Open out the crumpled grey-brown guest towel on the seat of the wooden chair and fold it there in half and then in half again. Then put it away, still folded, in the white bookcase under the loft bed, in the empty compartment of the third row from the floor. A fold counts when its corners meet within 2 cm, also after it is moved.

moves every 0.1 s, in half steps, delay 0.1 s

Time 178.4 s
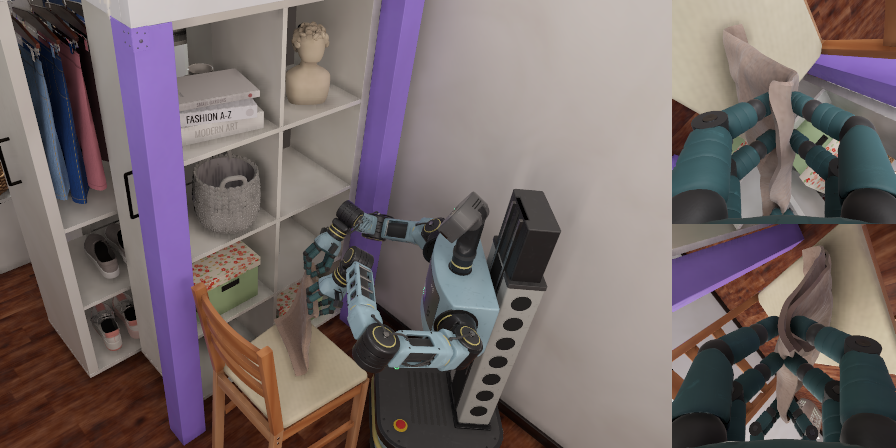C538 R508816598447579468583556503003t518492631i519512630m481507632r481492632e564822666 L509816557447585500415447497001t520508628i519491630m481490630r481508630e551773481

R487454518499550502500e473440498 L416454535504550516500
R487454518499550502500e475438499 L417456536504550516500
R488454516499550502500e473434494 L417456536504552516500
R488456516500550500500e474432492 L417456536503552515500
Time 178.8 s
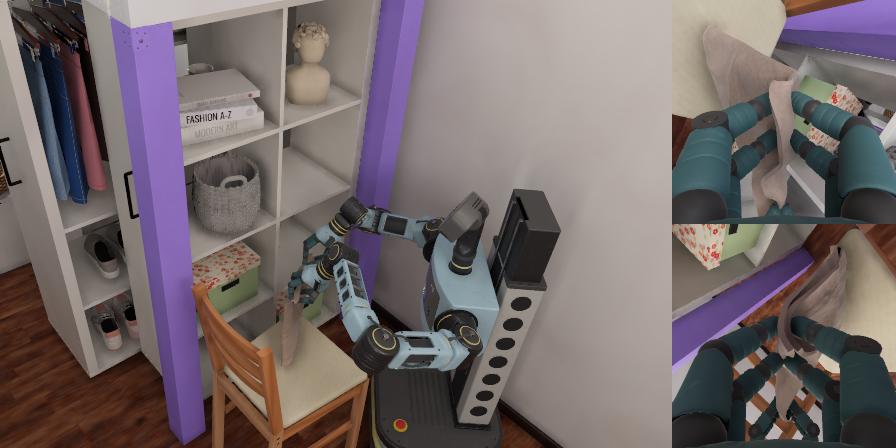C538 R506810601441579481581556483003t518492630i519512630m481507632r481492632e561815665 L497810562443581514420442516001t520508628i519491630m481490630r481508630e550774481

R487456518500550500500e476432489 L417458536503550515500
R486458517500548500500e478432485 L416458537504550516500
R480464523500548500500e484440488 L415466544506548517500
R473478531500544500500e494446499 L414480554509544517500
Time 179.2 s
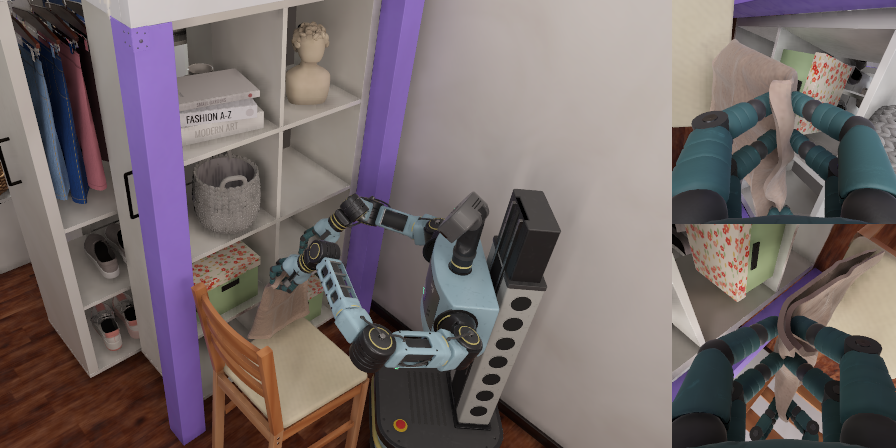C538 R504803604438579498573556461003t518493630i519512630m481507632r481492632e557804664 L484802568444577531432436536001t520508628i519491630m481491629r481508630e549776484

R467494537499540502500e500456504 L418498563511540518500
R464508539499534502500e505466512 L424512569512534516500
R469528533499526502500 L438532559510526515500
R478550522500518500500e517482523 L460554542508518509500e487528534
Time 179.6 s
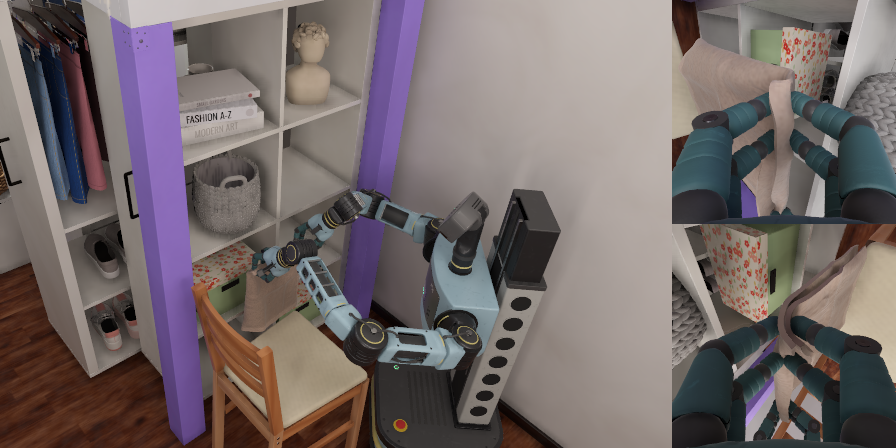C538 R499801609439579512562556445003t518493630i519512630m481507632r481492632e556796664 L470800577447570547447429547001t520508628i519491630m481491629r481508630e545780493

R489562512e519488523 L480566523e488550516
R497560505t500511495i500484493m500480489r500521489 L492564509e495544501
R502544501t500514493i500481491m500476486r500524486 L500550504
R502526501t501512494i500483492m500478488r500522488 L502530501
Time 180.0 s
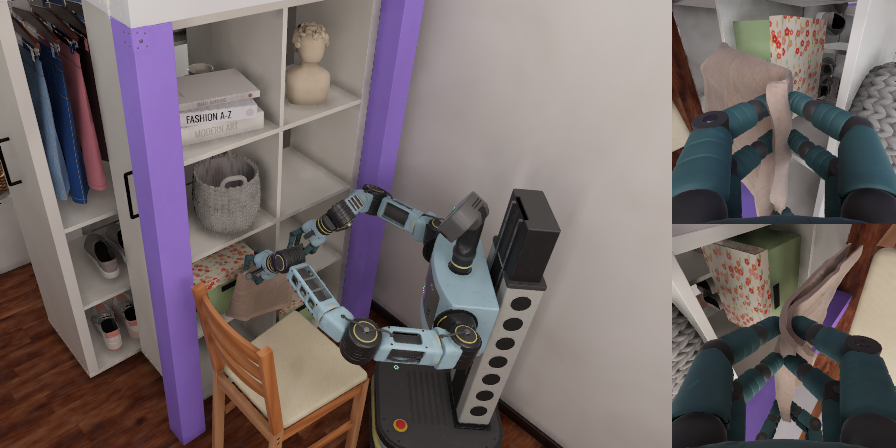C538 R496811612440579517557556441003t518493630i519512630m481507632r481492632e559795668 L464810583448567554454425548001t520508628i519491630m481491629r481508630e543788497

Rt501510495i500486494m500481490r500519490
hold
hold
hold
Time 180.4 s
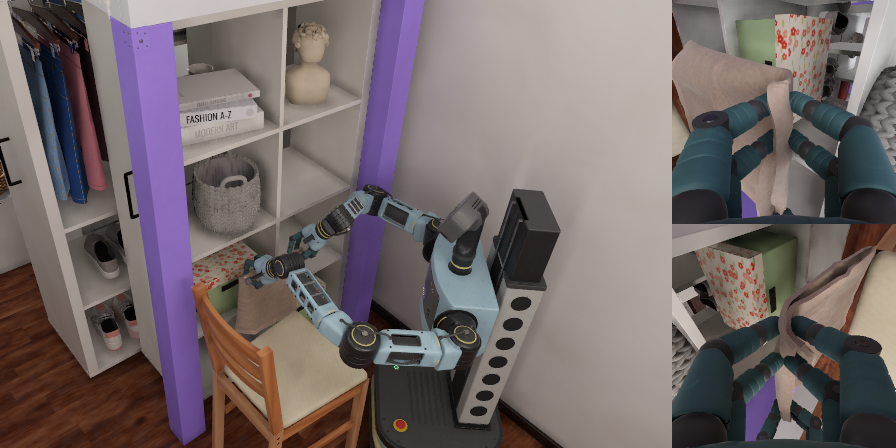C538 R496813613441579517558556441003t518493630i519512630m481507632r481492632e560796668 L464813583448566554454425548001t520508628i519491630m481491629r481508630e543788496

hold
hold
hold
hold
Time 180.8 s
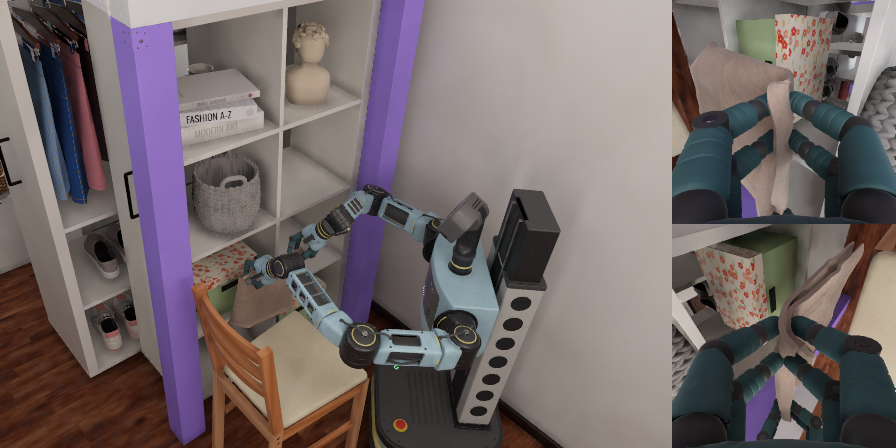C538 R496813613441579517558556441003t518493630i519512630m481507632r481492632e560796668 L465813583448567554454425548001t520508628i519491630m481491629r481508630e543788496

R514506487 L512506486498500499500
R527514474 L527514474495500497500
R546528452 L546526452491500492500
R562536436 L562536436488500489500
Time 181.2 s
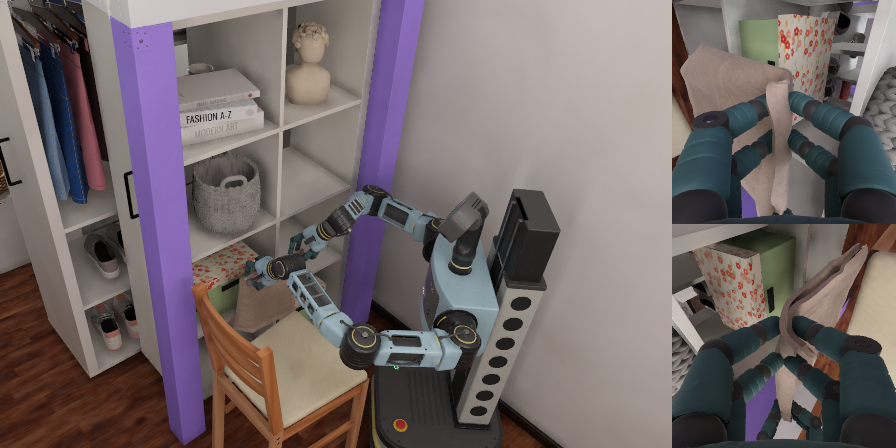C538 R498815610440579517558556441003t518493630i519512630m481507632r481492632e559796667 L467814581449568553453426549001t520508628i519491630m481491629r481508630e544789492

R571544428 L572542426486502485500
R576546424t500511495i500484493m500480489r500521489 L577548422484502484500
R577548422t500514493i500481491m500476486r500524486 L578548420484502484500
R577550422t500516492i500478489m500473484r500527484e480406459 L578550420484500484500e519506451
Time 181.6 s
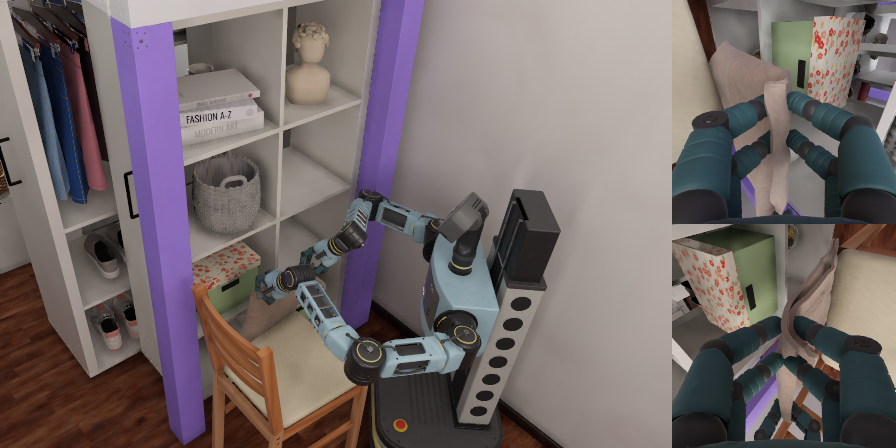C538 R507821601440578517557556441003t518493630i519512630m481507632r481492632e556799663 L476820571453574548449433553001t520508628i519491630m481491629r481508630e546789483

R576550424t501514493i500480490m500475485r500525485e479386451 L578550420486500485500e537508431
R575548430t501516492i500478489m500473484r500527484e480396442 L577550422486500488500
R574550434t501518490i500475486m500470481r500530481e476442429 L577552422488500489500
R574550432t500520489i500472484m500467478r500533478e473470418 L575552425488502489500
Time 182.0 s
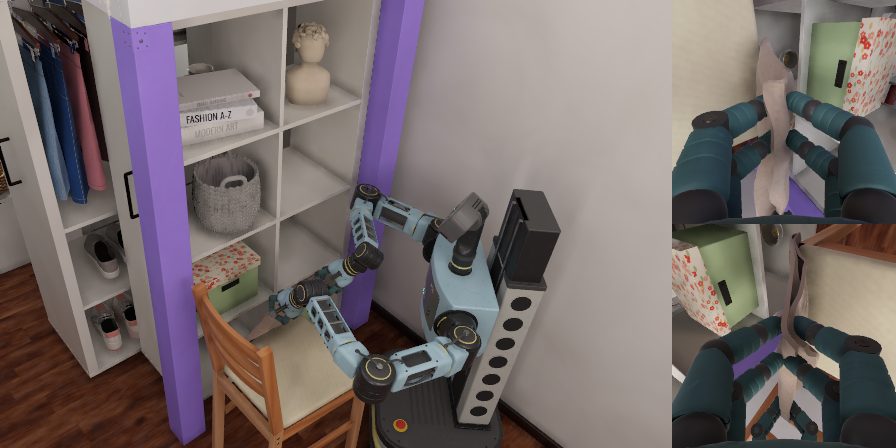C538 R520830586440578517557557441002t518493630i519512630m481507632r481492632e551785652 L490829557459581541444442559001t520508628i519491630m481491629r481508629e554791468

R573550429t500522487i500469481m500465475r500536475e474478409 L575552425489502487500
R573550429e477490399 L575552425489502487500
R573548429e480500399 L572550426488500489500
R572544431 L571546428488500489500
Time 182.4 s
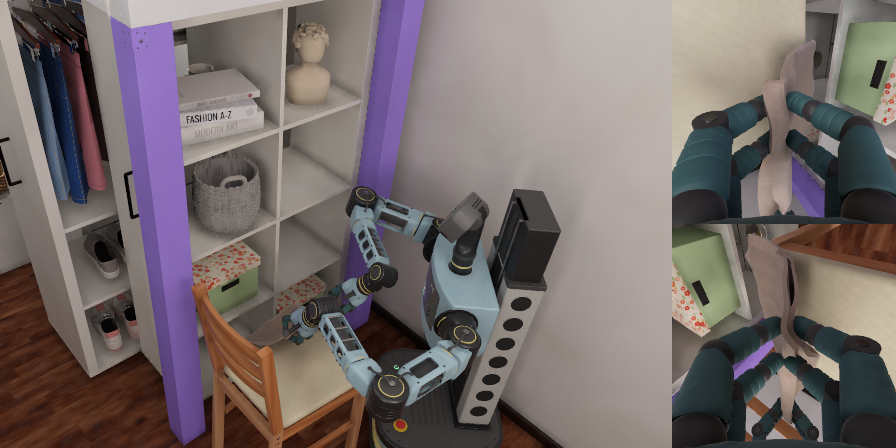C538 R531837576440578517557557441002t518493630i519511630m481507632r481492632e547782640 L500837546463585537441448562001t520508628i519491630m481491629r481508629e560792460

R568538433m500465474e490508404 L568538430490500490500
R563528439t501517491i500476487m500471482r500529482e501494406 L565530436492500491500
R552520449t501513493i500482491m500477486r500524486e505486422 L553522447
R541512461t501515492i500478489m500473484r500527484e505492443 L541514461494500494500
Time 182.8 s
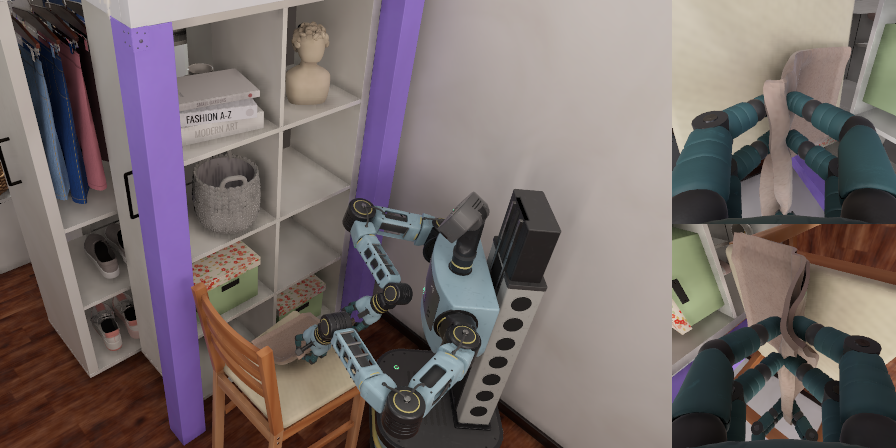C538 R542844564440578517557557441002t518493630i519511630m481507632r481492632e546782621 L512844533468589533438454564001t520508628i519491630m481491629r481507629e571795450

R525508477t500514493i500480490m500475485r500525485 L526508475
R513504489t500510495i500487494m500481490r500519490
hold
hold
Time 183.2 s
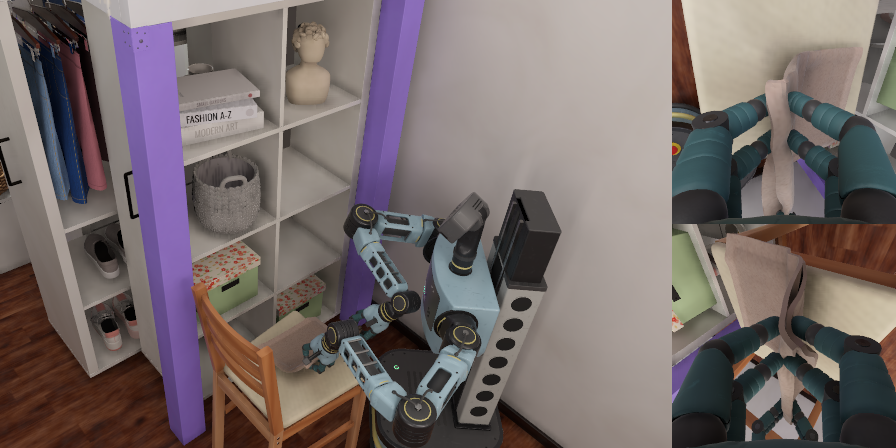C538 R546845560440578517557556441003t518493630i519512630m481507632r481492632e546782617 L516846529470590531437457565001t520508628i519491630m481491629r481507629e574795448

Ri500486494
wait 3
L502498504
R502498504
hold
hold
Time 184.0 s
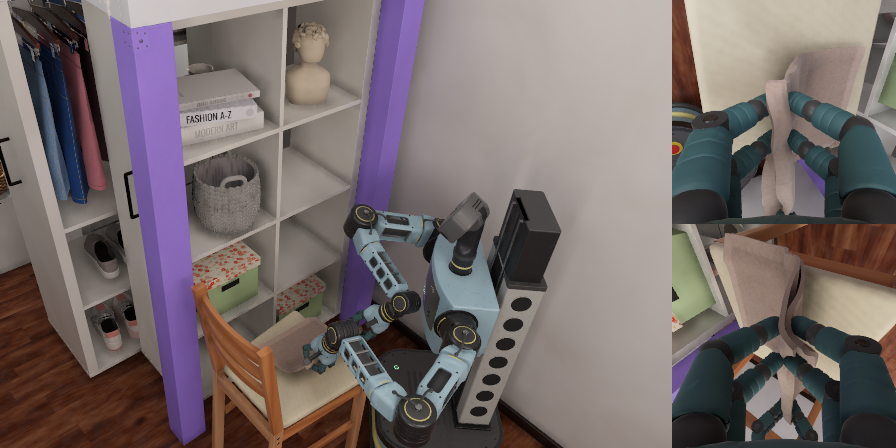C538 R546845560441579517558556441003t518493630i519512630m481507632r481492632e546782616 L516846529470590531437457565001t520508628i519491630m481491629r481507629e574795448

hold
R490502513 L488500514500502500500
R476504526498502499500 L471502530502502501500
R458508545 L450504552501504503500
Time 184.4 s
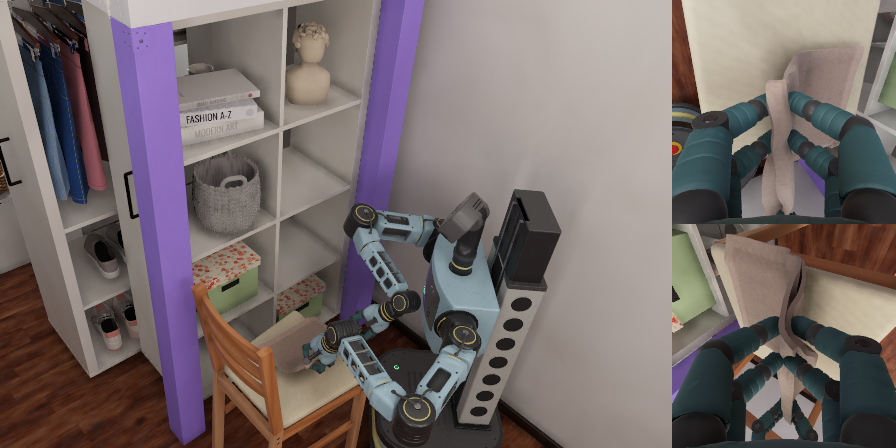C538 R546845561441579517558556441003t518493630i519512630m481507632r481492632e546782617 L515846530470590531438457565001t520508628i519491630m481491629r481507629e573795449

R442510561495504497500 L433506568502504504500
R432512570495504497500 L425508579502504504500
R430514573496504495500 L420510583502504504500
R435522569496504495500 L425518579
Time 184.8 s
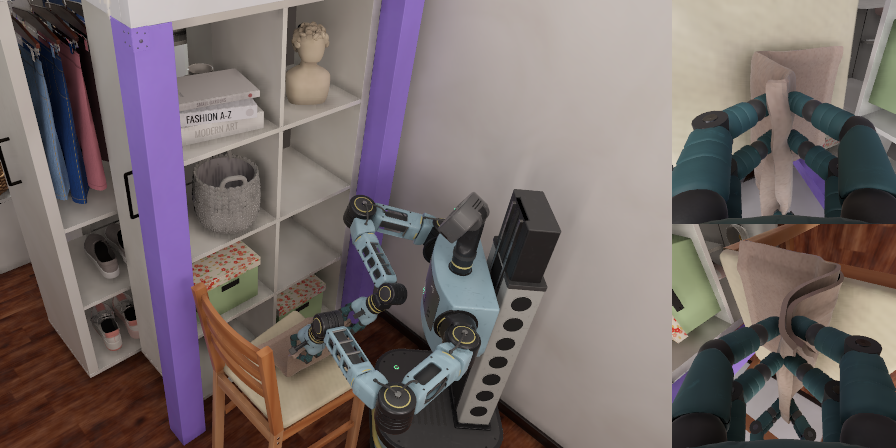C538 R537847570442580516558554438003t518493630i519512630m481507632r481492632e546782629 L505847541470590533439456566001t520508628i519491630m481491629r481507629e563795457

R441528563496504495500 L431528571502502504500
R448538558496502495500t501511495i500484493m500480489r500521489 L441540563
R452544551495500497500t501513493i500481491m500476486r500524486 L447548557
R457548547495500497500t501511495i500484493m500480489r500521489 L452552551
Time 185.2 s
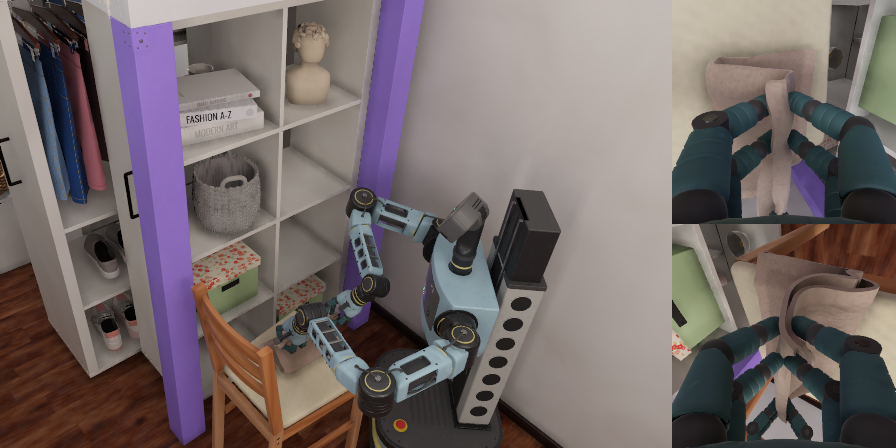C538 R526853581445582514558550436003t518493630i519512630m481507632r481492632e548785645 L493853553470589534441455566001t520508628i519491630m481491629r481507629e552799471

R462546543495500497500t501513493i500481491m500476486r500524486 L456552544
R468544535t501515492i500478489m500473484r500527484 L465548537
R475540527497500498500t500518490i500475486m500470480r500530480 L471544530
R481538521t500520489i500472484m500467478r500533478e505512519 L477540524
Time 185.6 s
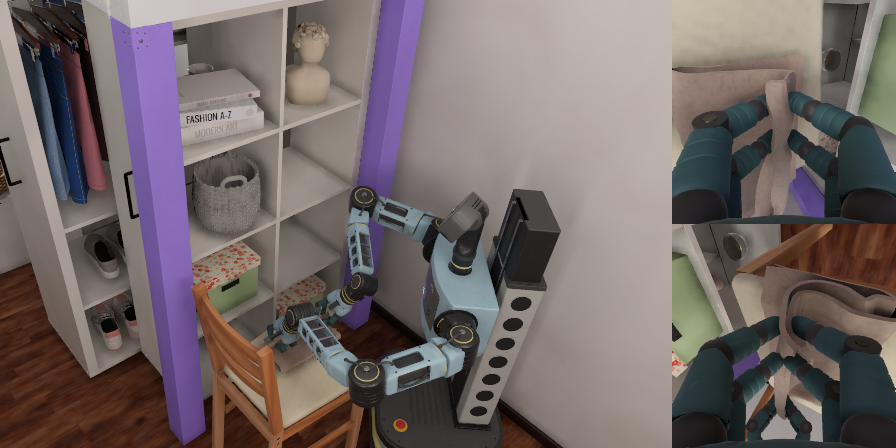C538 R521860586446584513559548435002t518493630i519512630m481507632r481492632e550787651 L487860559470589534441454566001t520508628i519491630m481491629r481507629e548802478

R485536519498500499500t500514493i500479490m500474485r500526485 L482538520
R486530517498500499500t501509495i500486494m500482490r500519490 L486532517
R490524513 L489526512
hold
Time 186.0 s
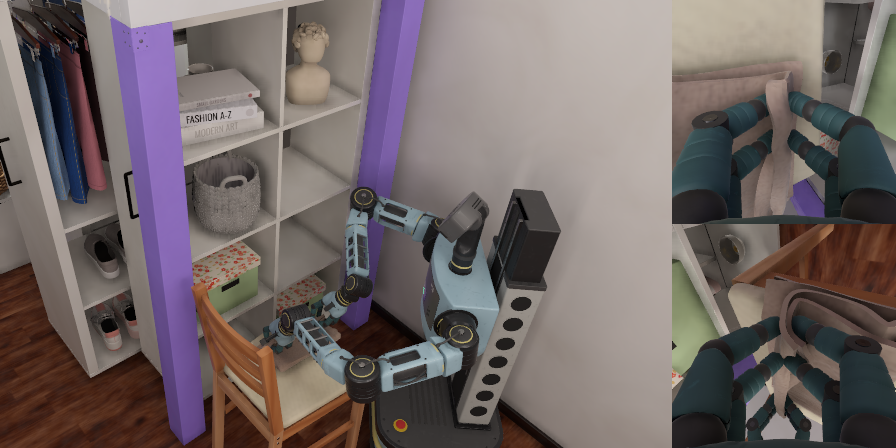C538 R518865589447584512559546434003t518493630i519512630m481507632r481492632e550790653 L483866562469589534441454566001t520508628i519491630m481491629r481507629e547805483

R498506503t500510496 L498508503
hold
hold
hold
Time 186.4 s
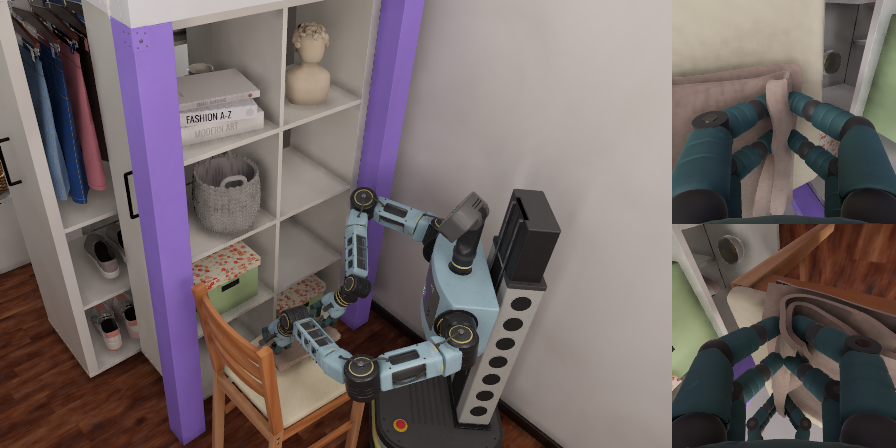C538 R517867590447584511560546434003t518493630i519512630m481507632r481492632e551790654 L483868563469589534441454566001t520508628i519491630m481491629r481507629e546806485

R504490498 L504490498
R507480495 L506480494
R513468489 L511468488
R517466482 L517464482e508480474
R524476474 L526474475e513482466
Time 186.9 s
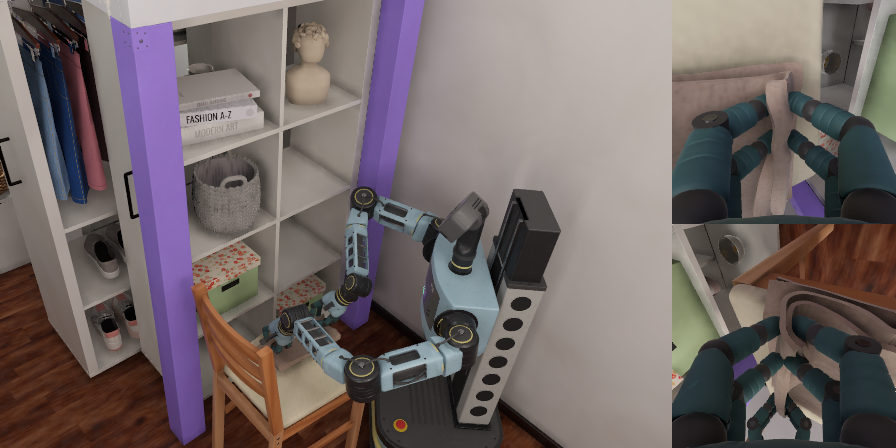C538 R518864589447584511559546434003t518493630i519512630m481507632r481492632e551789653 L484865562469589534441454566001t520508628i519491630m481491629r481507629e547804482

R528492472 L530490471e514488464
R525510477 L526510475
R515522486 L516522484
R505526496 L505526496
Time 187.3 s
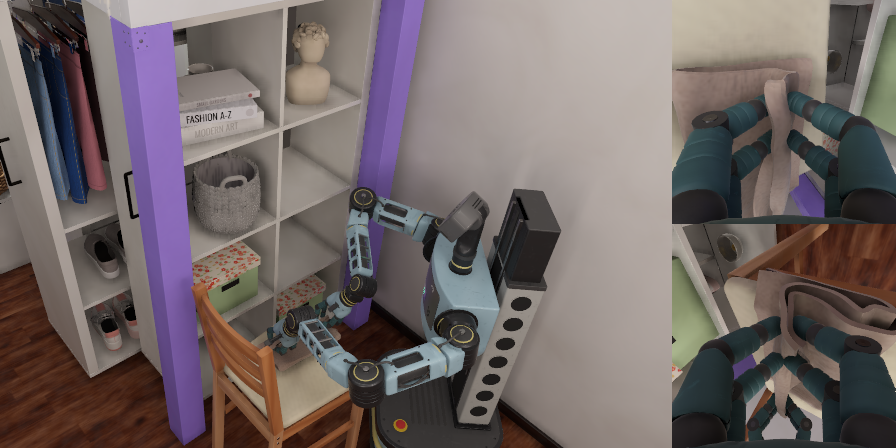C538 R522863585447584512559546434003t518493630i519512630m481507632r481492632e549790650 L488864558469589534441454566001t520508628i519491630m481491629r481507629e549803477

R496524507 L497526505
R489520515 L490520513
R486512517 L486512517
R486506517 L484508516
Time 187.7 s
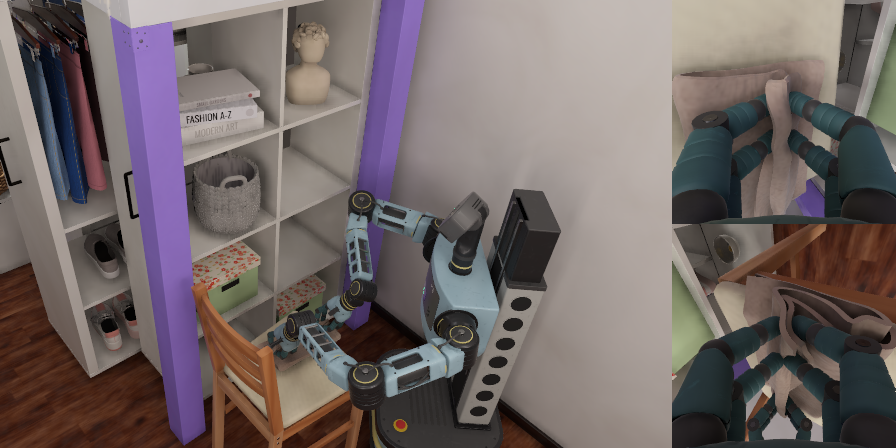C538 R522866586447584511560546434003t518493630i519512630m481507632r481492632e549791650 L487867558469589534441454566001t520508628i519491630m481491629r481507629e548805478

R488504514e504492509 L488504514
R492502509e502496504 L493502508
Re501496505 L497500505
hold
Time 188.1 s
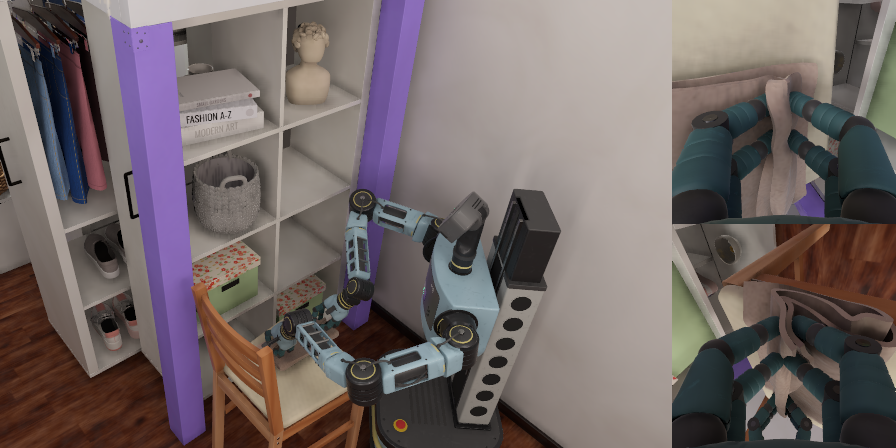C538 R519867588447584511560546434003t518493630i519512630m481507632r481492632e550791652 L485868561469589534441454566001t520508628i519491630m481491629r481507629e547805481

hold
hold
R501490498 L504490498
R503480499 L508478493
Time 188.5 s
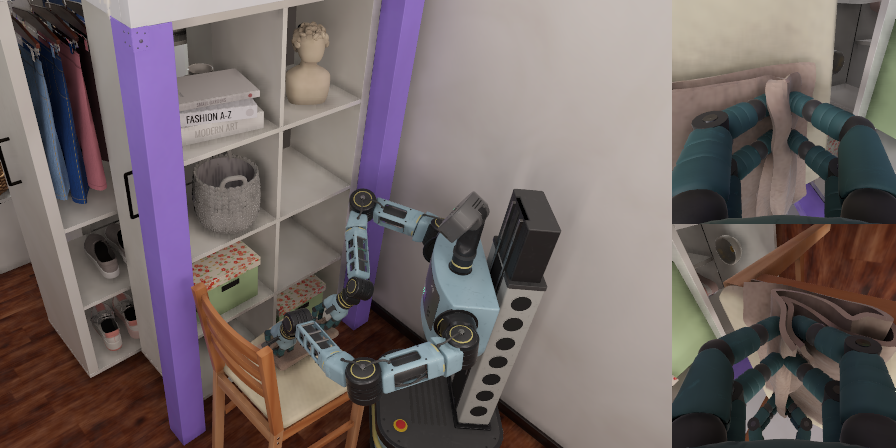C538 R519867588447584511560546434003t518493630i519512630m481507632r481492632e550791652 L485868561469589534441454566001t520508628i519491630m481491629r481507629e547805482

R505462496500498500500 L515462486500498500500
R512450491 L522448478
R525438477 L533438466500498500500
R538434462500498500500m500481490e494466474 L546434455
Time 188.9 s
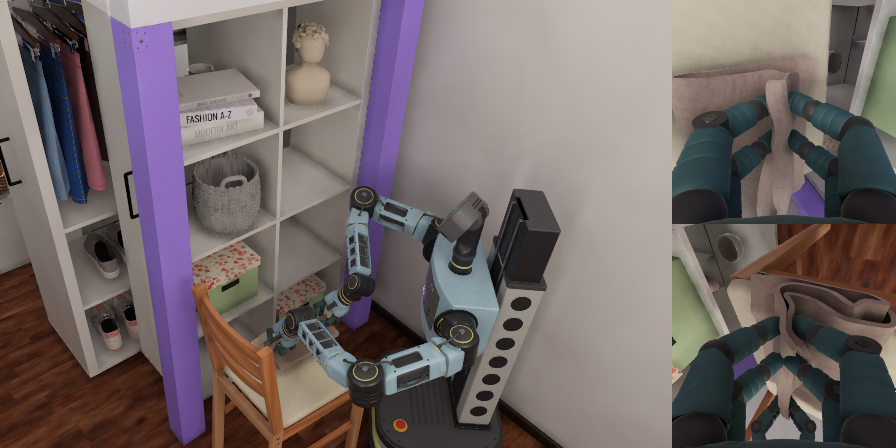C538 R520861587447584511560546435003t518493630i519512630m481507632r481492632e550789653 L487862559468589534440454566001t520508628i519491630m481491629r481507629e548803479

R553434447 L558434443
R564440437t500512494i500482492m500478488r500522488 L566440434
R570452430t501514493i500479490m500475485r500526485 L570452430
R569466431t501516491i500476487m500472482r500529482 L569466431
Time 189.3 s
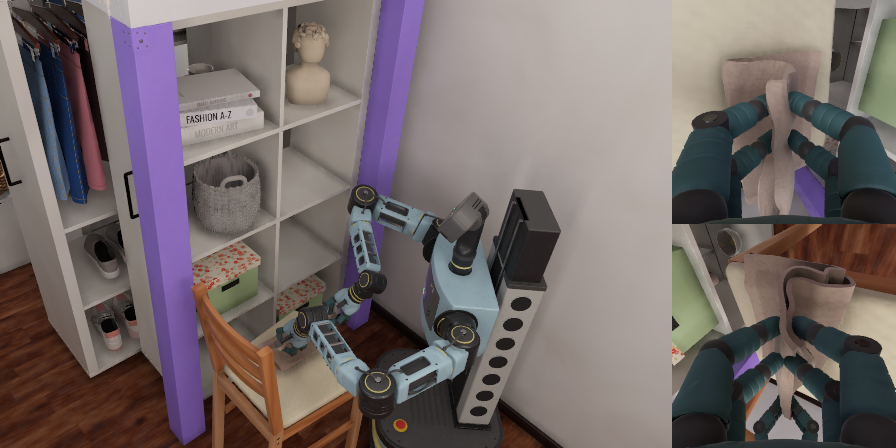C538 R528851579447584510560546435003t518493630i519512630m481507632r481492632e549784647 L496852549468588534440453565001t520508628i519491630m481491629r481507629e554799468

R546484455t500518489i500473484m500469479r500531479 L546484455
R517500487t500517490i500475486m500470481r500530481 L515500486
R482516520t500515492i500478489m500473484r500527484 L482516520
R459528543t500509496i500486494m500481490r500519490 L461526544498500499500e458502550
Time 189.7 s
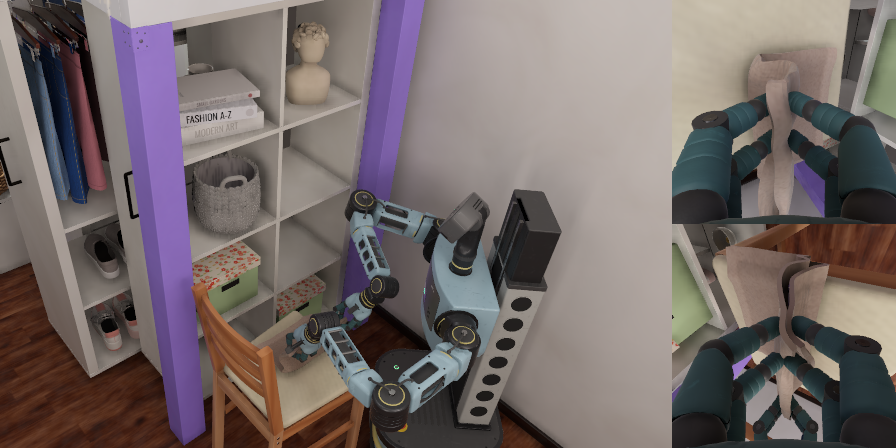C538 R534849573447584511560546435002t518493630i519512630m481507632r481492632e547783639 L502850543468588534440453565001t520508628i519491630m481491629r481507629e560798460

R451536553 L451536553e452506560
R450542555e513514554 L451540553e456514560
R455544550t500512494i500483492m500478488r500522488e513512546 L457544547
R459544543t500511495i500484493m500480489r500521489 L462544543
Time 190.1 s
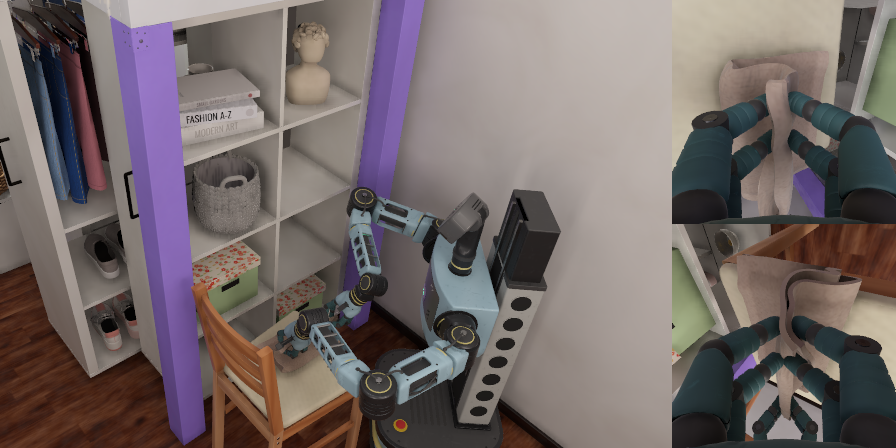C538 R526856581447584510561546435003t518493630i519512630m481507632r481492632e549785647 L494857552469589533440454565001t520508628i519491630m481491629r481507629e553799469

R468544535t501513494i500481491m500476487r500524487 L467542537
R474540529t501515492i500478489m500473484r500527484 L474540529
R480536523t500514493i500479490m500475485r500525485 L478536522
R484534521t500510495i500486494m500481490r500519490 L482534520
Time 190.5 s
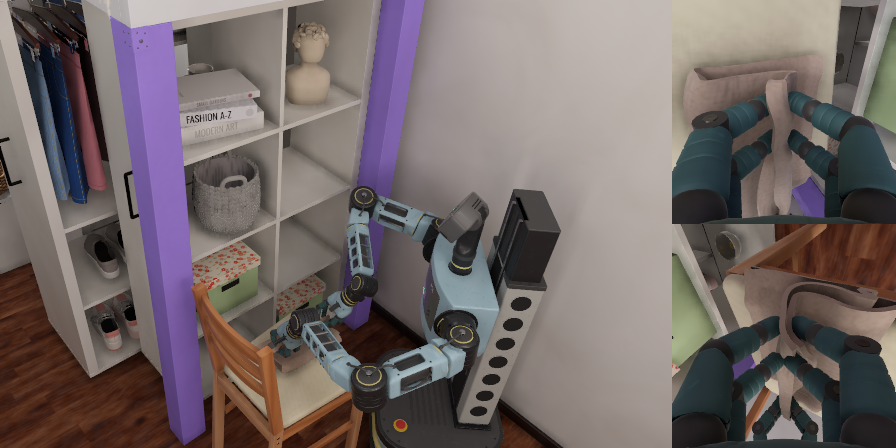C538 R522862586447584511561546435002t518493630i519512630m481507632r481492632e550787651 L489863556469589533440454565001t520508628i519491630m481491629r481507629e550802475

R487530515 L485528514
R489522512 L489522512
R493514508 L493514508
hold
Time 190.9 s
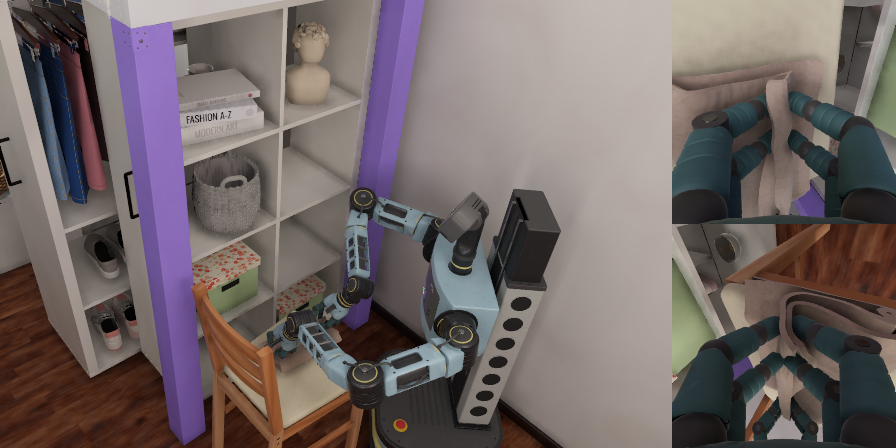C538 R519866588447584511561546435003t518493630i519512630m481507632r481492632e550790652 L487867559469589534440454565001t520508628i519491630m481491629r481507629e548805479

hold
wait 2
R501498503t500507497i500488495m500484492r500516492 Lt499486493i500529482m500526484r500474484
Rt500497499i500498498m500498496r500503496 L499498502t499498498i500512493m500511494r500490494
R498496503t500486501i500509501m500513499r500488499 L498496503t499512502i500492500m500491501r500510501
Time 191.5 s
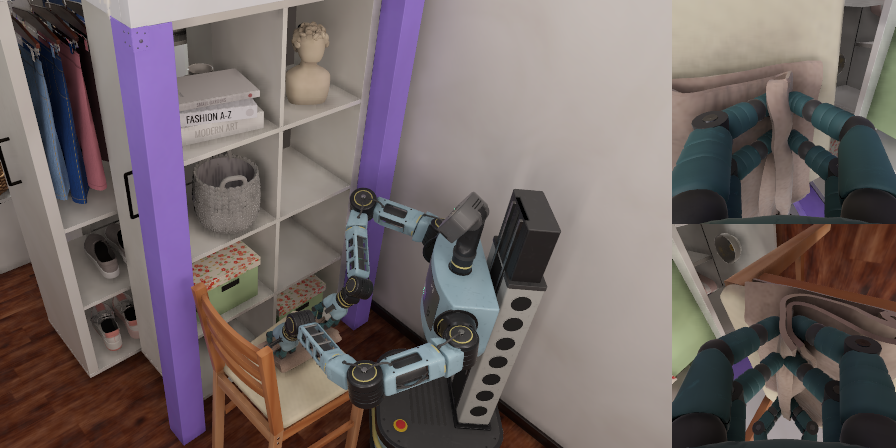C538 R519867589447584510561546435003t518493630i519512630m481507632r481492632e550790653 L487868559468589534440454565001t520508628i519491630m481491629r481508629e548805479

R495494504t500483501i500513502m500518500r500483500 L497494505t499517503i500484501m500484502r500518502
R494494506t500484501i500515502m500519501r500481501 L496494507t499517503i500481501m500482502r500519502
R494494506t500492500i500509501m500511500r500489500 L494494506i500486501r500515501
R493492508i500506500 L493492508t500503500r500506500
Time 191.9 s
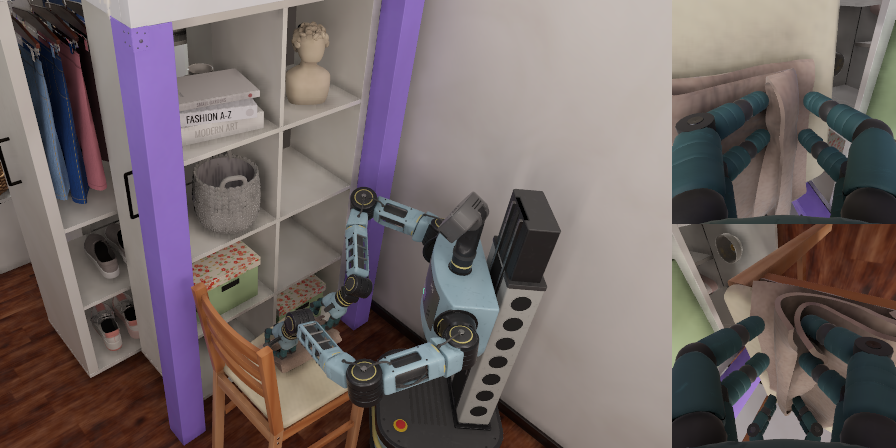C538 R518866589447584510561546435033t518474631i519524631m481524631r481475631e551790654 L486867560468589534440454565034t518526631i519476631m481476631r481525631e547805481

R491492511 L491492511i500496500m500495500r500501500
R487490515 L487490515m500496500r500498500
R482488520 L482488520t500499500
R482482520 L482482520m500499500
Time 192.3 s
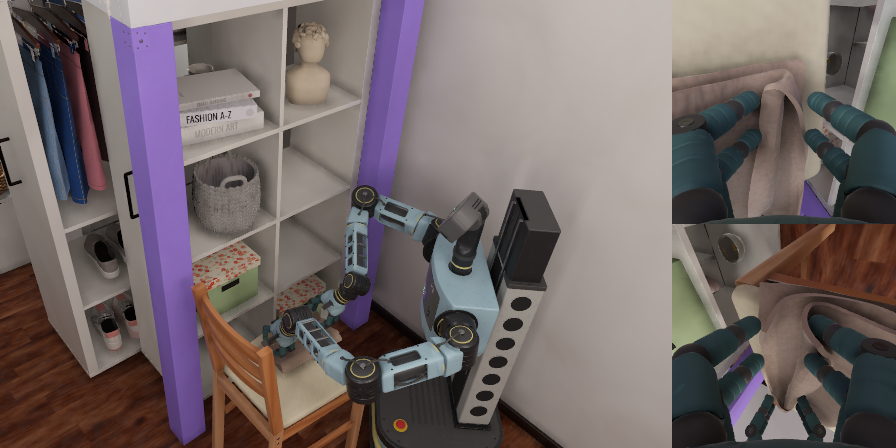C538 R516865591447584510561546435037t518474631i519527631m481526631r481474631e551789655 L484866562469589533440454565037t518526631i519472631m481471631r481526631e547805482

R483472518i500499500 L485472519t500499500r500498500
R488456514i500498500m500499500e512476516 L489454515t500495499i500508499m500508499r500492498
R492442509e513466514 L492442509t500491498i500514497m500515497r500486496
R496440507 L497440505t500501500i500502500m500503500r500501500
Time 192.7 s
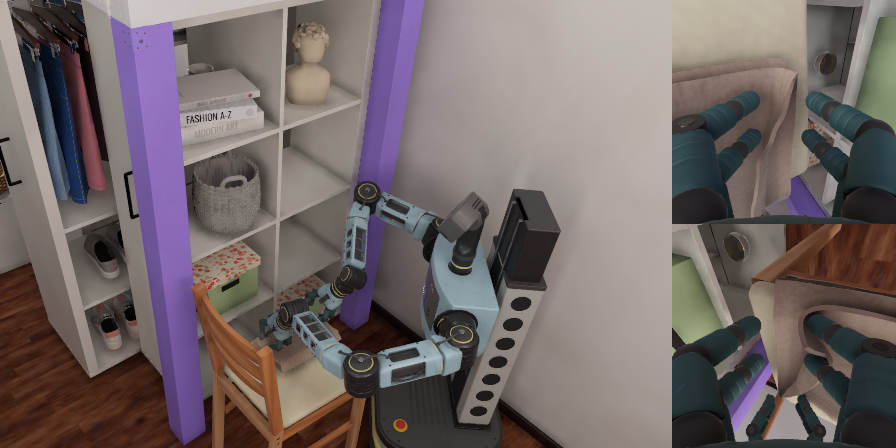C538 R513859594447584510561546435036t518474631i519526631m481526631r481474631e554786659 L481860565468589533440454565028t518522630i519477630m481476630r481520630e545802486

R498450503 L498448503i500497501
R499468502 L499466502
hold
hold
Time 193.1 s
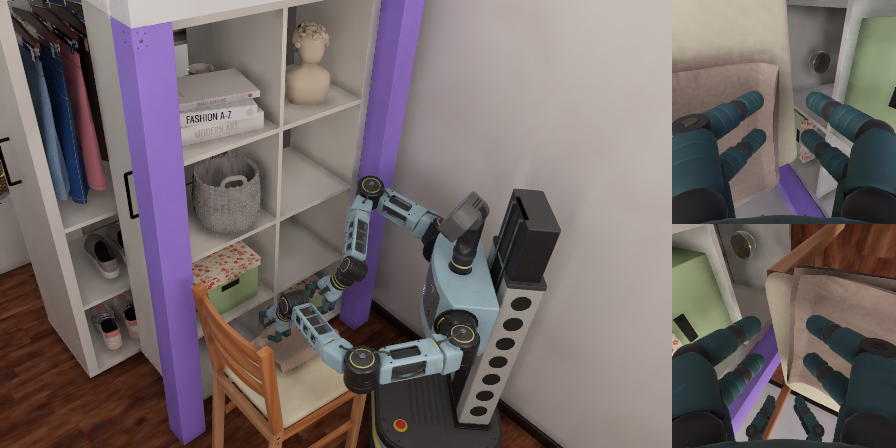C538 R513853595447584510561546435035t518474631i519526631m481525631r481474631e555783660 L481853565468589533440454565034t518525631i519475631m481475631r481524631e545799486

hold
Lr500501500
R503498499
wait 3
R501498498 L501500498
hold
hold
R498494492493496496500t500496500i500504500m500505500r500496500 L516492479
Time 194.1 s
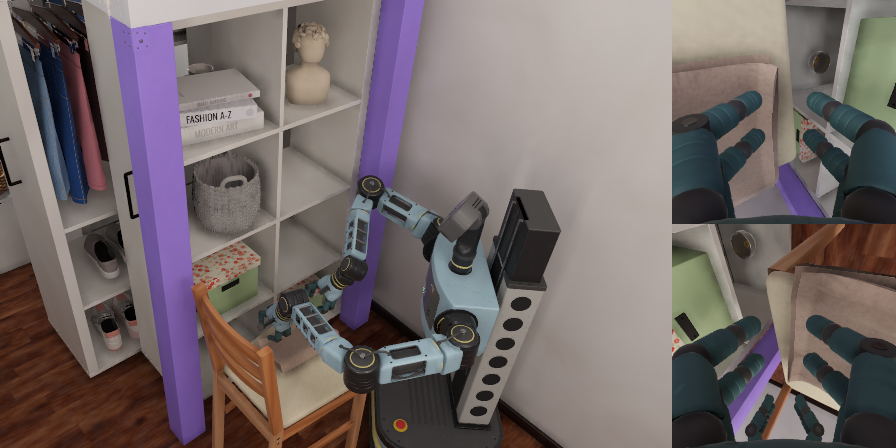C538 R513852594447584510561546435035t518474631i519525631m481525631r481474631e555782660 L481853565468589534440454565034t518526631i519475631m481475631r481525631e545799486

R494488483486492492500 L532486456
R489482471476486486500i500504500 L553474424
R484476459467480481500 L569466396
R480472454459478479500 L581462378
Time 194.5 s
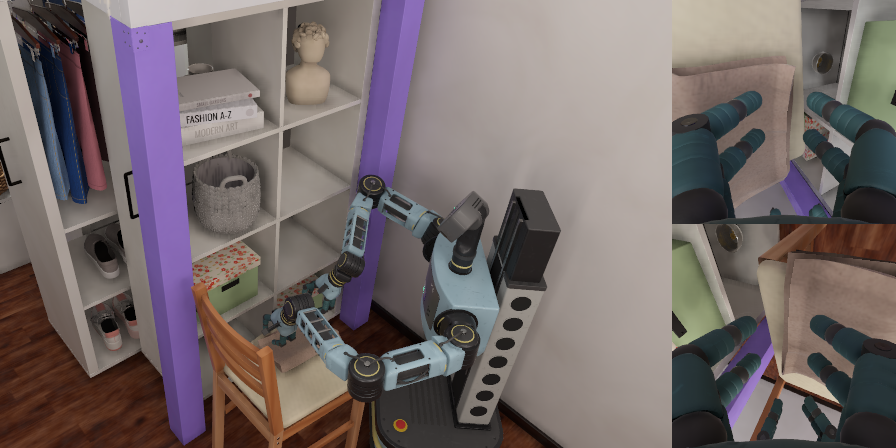C538 R512850590453588498567535435042t518470631i519529631m481530631r481471631e557783663 L487850555468589534440454565034t518526631i519475631m481475631r481525631e550798475

R479470449456476477500 L588460371499498497500
R475472447453474478500 L592462368499492495500
R473476443453474478500 L592466368499486490500
R473480438451474477500 L591470365498478483500
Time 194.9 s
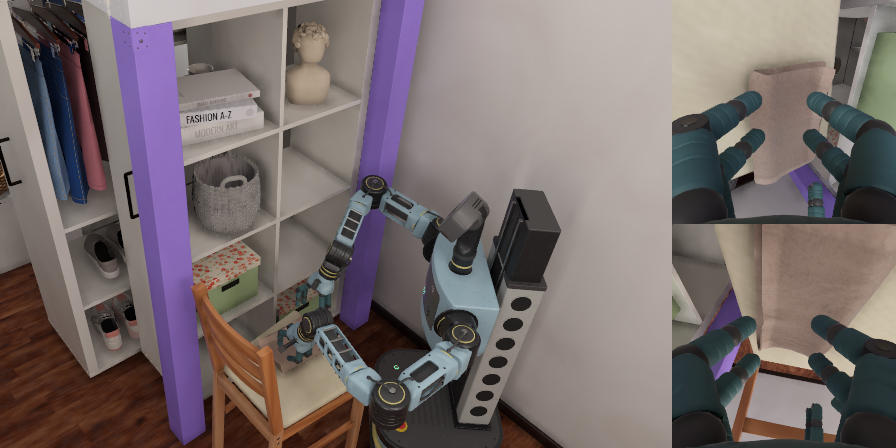C538 R509847582465590474578513438043t518470631i519530631m481530631r481470631e558785666 L499845537468589533438454564034t518526631i519475631m481475631r481525631e560796460

R473484434451474477500 L591474365496470479500
R472486433451474477500 L591476365495466476500
R472488433452474475500 L591476365496464475500
R472488433452476475500 L591476365496464475500
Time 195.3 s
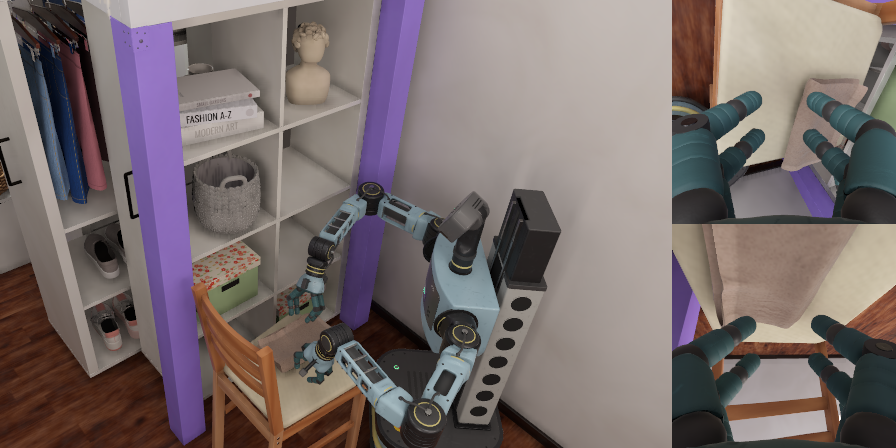C538 R505844571483584448586487450043t518470631i519530631m481530631r481470631e557792664 L514841515472592527425461553034t518526631i519475631m481475631r481525631e579795446

R473490434454476476500 L589478369496464475500
R478492441458480481500 L576480387496468479500
R485494454467484486500 L561484410497474482500
R491496472477490492500 L539490444
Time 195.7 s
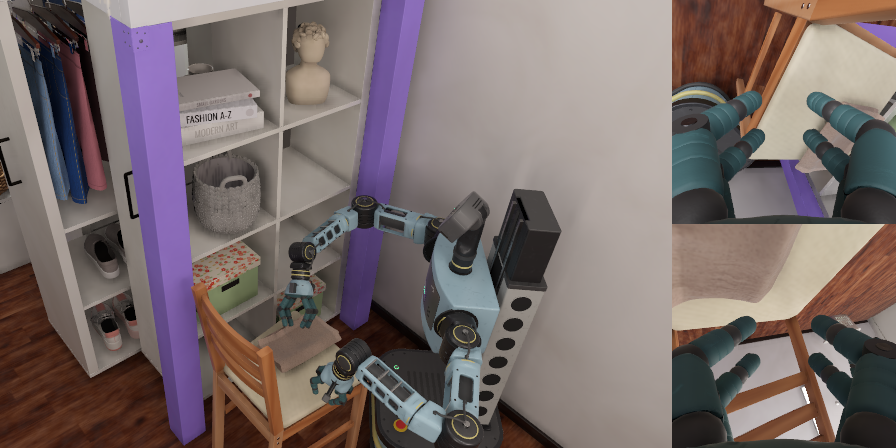C538 R500842560502568427588464469043t518470631i519530631m481530631r481470631e552803656 L528838494479596520411473537034t518526631i519475631m481475631r481525631e601794439

hold
hold
hold
hold
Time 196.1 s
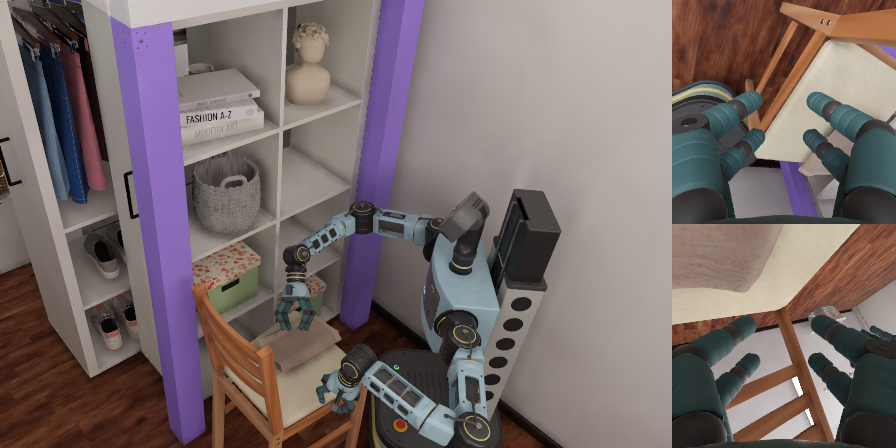C538 R500842558505564424588461473043t518470631i519530631m481530631r481470631e551805654 L530837490481596519409475534034t518526631i519475631m481475631r481525631e604794438

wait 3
R501498503
L501496503
R501500503
R501500503
hold
hold
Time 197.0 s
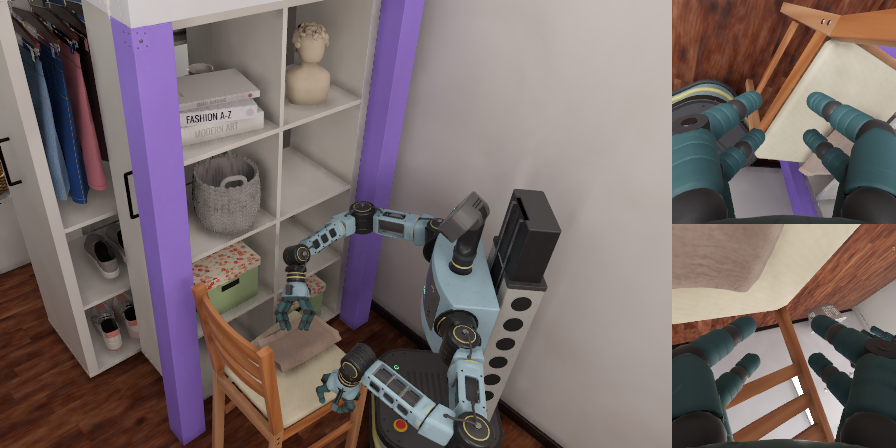C538 R500842558505564424588461473043t518470631i519530631m481530631r481470631e551805654 L530837490481596519409476534034t518526631i519475631m481475631r481525631e604794438

hold
R503498499
R509496492494498499500
R520490477484496496500
R535482460467494493500
R547470446452494491500e511546504
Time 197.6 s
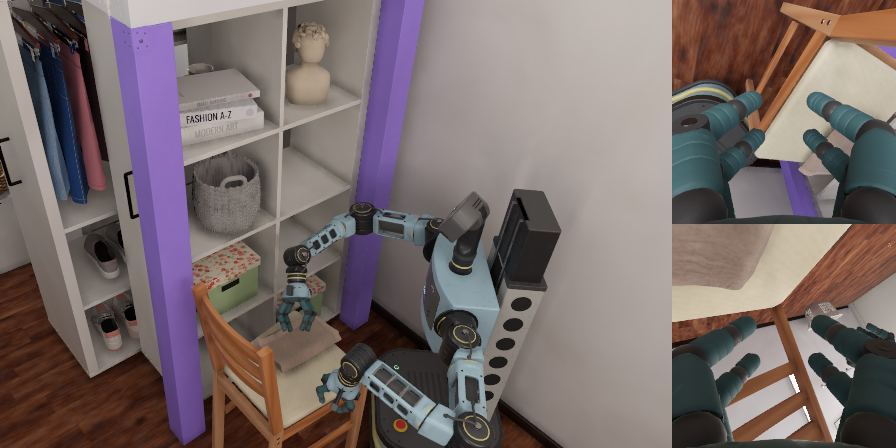C538 R501841556507561421588459476043t518470631i519530631m481530631r481470631e552806654 L530837490481596519409476534034t518526631i519475631m481475631r481525631e604794438

R555454440435496488500e519564506
R556436442424502484500e528580507
R547418453411510482500e542598508
R530408476405522478500e555608508
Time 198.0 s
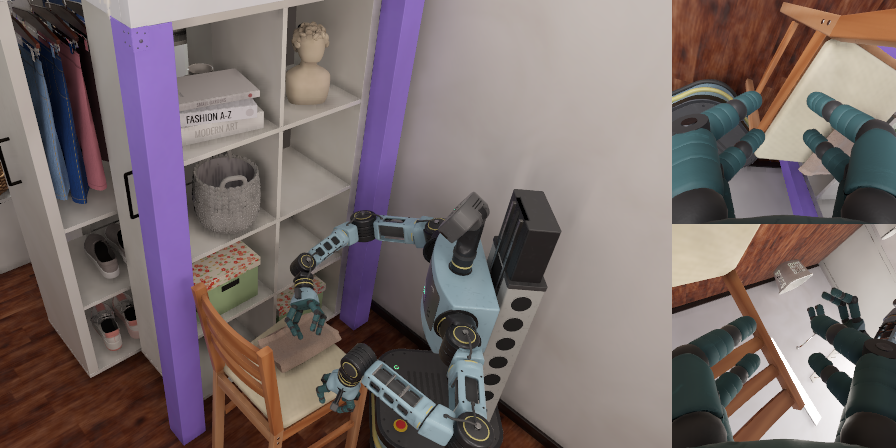C538 R510833546511530405585447494043t518470631i519530631m481530631r481470631e554815655 L530837490481596519409476534034t518526631i519475631m481475631r481525631e604794438

R507406508402538474500e572614511
R481418545406552467500e587616513
R456444581415564459500e605616514
R441480611429574450500e622610512
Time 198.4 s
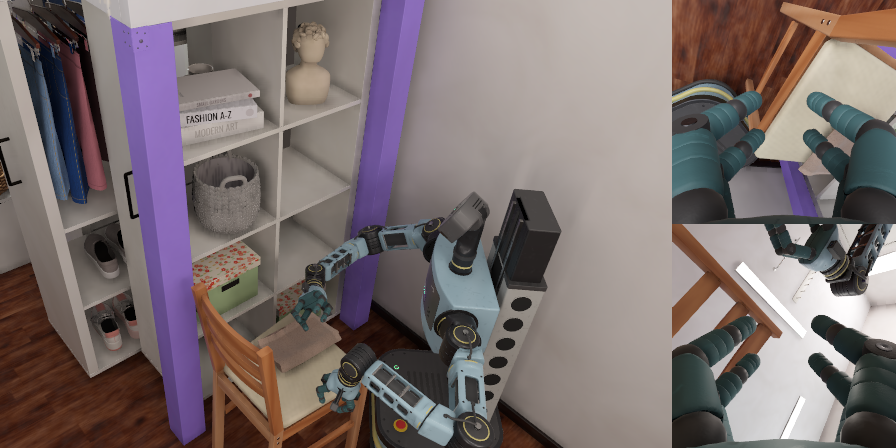C538 R510818546492478403577436508043t518470631i519530631m481530631r481470631e564831657 L530837490481596519409476534034t518526631i519475631m481475631r481525631e604794438

R438524637446578441500e635600513
R448566652462576434500e649586514
R467602654476568429500e656568513 L502500501
R494628647489556427500e660550511
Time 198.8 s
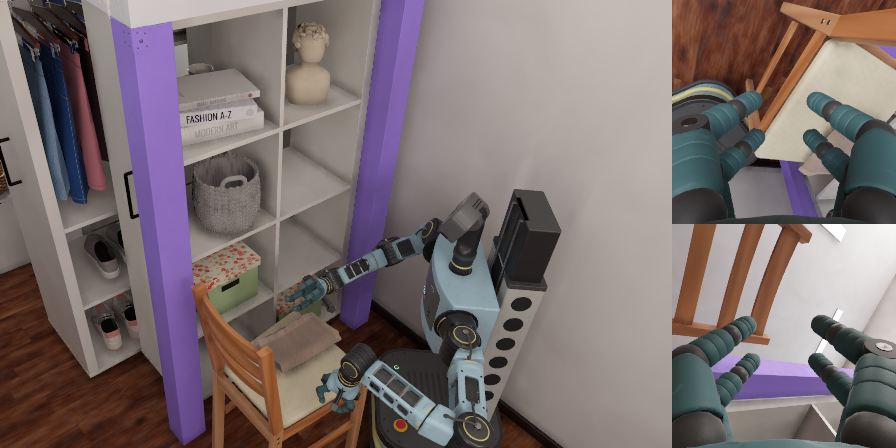C538 R499822571440464428551414501043t518470631i519530631m481530631r481470631e589849661 L530837490481596519409476534034t518526631i519475631m481475631r481525631e604795438

R526640632501542427500e660532511
R554640611507528431500e655514511
R578628589512514435500e646498510
R595612568514502443500e636486509
